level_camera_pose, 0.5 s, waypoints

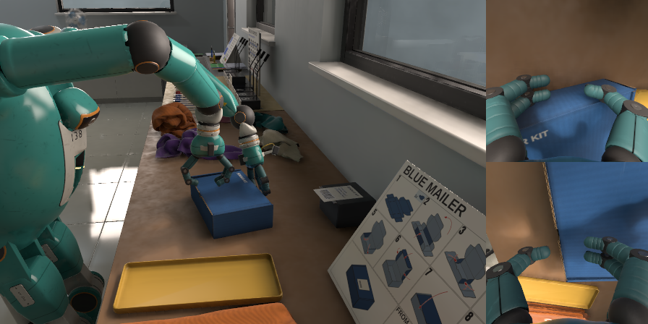R -101 475 994, -6 100 -3, 96 6 28, 46, tips 0 -32 130, 12 31 131, -12 32 131. L 59 534 1047, 26 92 -30, 19 -35 -92, 46, tips 0 32 129, 12 -31 131, -12 -31 131. Base. Camera 576, 0 38 93, 100 0 0
R475619498494600497596506528046t500500500i500500500m500500500 L515633512526592470519465408046t500500500i500500500m500500500 B500500500

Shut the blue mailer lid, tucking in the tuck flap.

R474615498500600499596500528046t500500499i500500499m500499500 L515634512527592470519465408047m500499500
